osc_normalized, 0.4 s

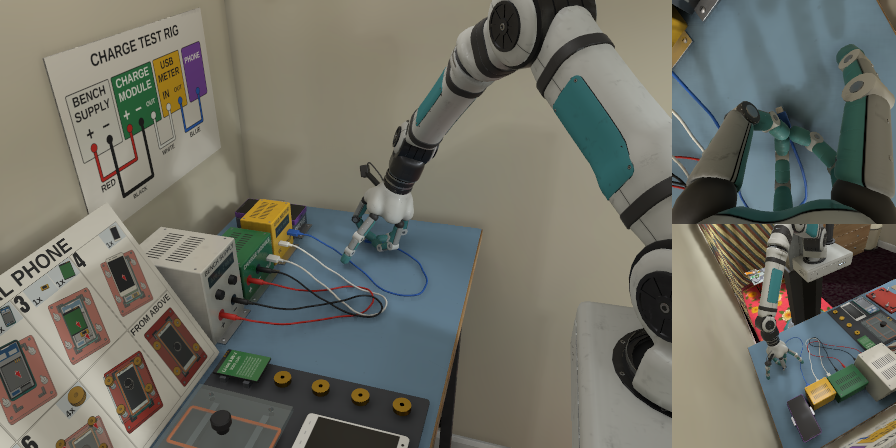R 559 -469 12, 35 -1 -94, -94 3 -35, 3, tips 0 -3 128, 89 -29 145, 9 10 132, -8 7 131, -89 -29 145. Base. Camera 272 520 647, 30 -81 -50, -94 -33 -4

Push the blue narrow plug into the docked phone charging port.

[-0.002, -0.002, 0.160, 0.000, 0.000, 0.000, 1.00, 0.000, 0.000, 0.000, 0.000, 0.000, 0.000, 0.000, 0.000, 0.000, 0.000, 0.000, 0.000, 0.000, 0.000, 0.000, 0.000, 0.000, 0.000]
